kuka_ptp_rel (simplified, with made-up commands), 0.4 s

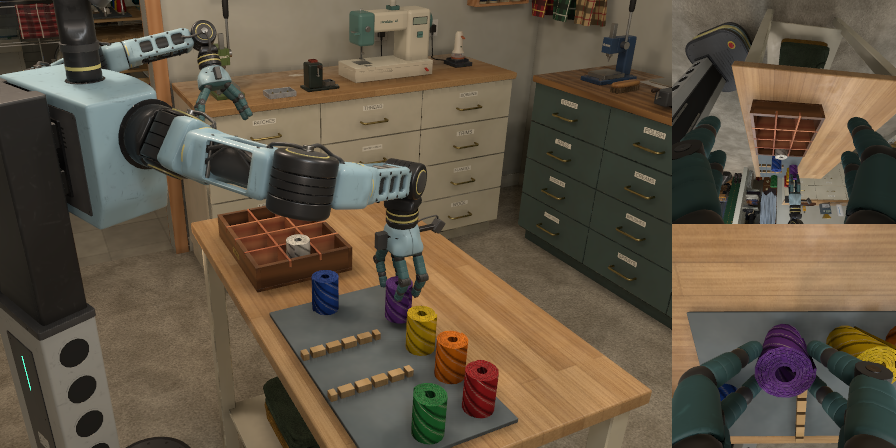R joints 54 93 -71 106 -93 73 -54, 376 -475 92, 0 0 -100, -38 -92 0, 39, tips 19 -27 131, 19 29 131, -19 28 131, -19 -27 131. L joints 88 49 -79 71 -65 95 8, 533 234 250, -14 -46 -88, 95 -30 0, 112, tips 19 66 131, 19 -66 131, -19 -66 131, -19 66 131. Torso joints 732. Base. Camera -504 -1116 748, 66 61 -44, 67 -74 0

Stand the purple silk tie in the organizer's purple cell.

R: PTP_REL {A1 2.53, A2 1.68, A3 4.27, A4 1.30, A5 2.53, A6 6.37, A7 -0.47}
R: GRIP(24.5)
R: SET_thumb({thumb_x 0.2, thumb_y 2.5, thumb_z -0.5})
R: SET_index({index_x 0.0, index_y -4.7, index_z -1.1})
R: SET_middle({middle_x 0.0, middle_y -3.8, middle_z -1.3})
R: SET_ring({ring_x 0.0, ring_y 4.4, ring_z -1.3})
L: PTP_REL {A1 0.01, A2 -0.11, A3 -0.01, A4 -0.15, A5 -0.02, A6 0.02, A7 -0.03}
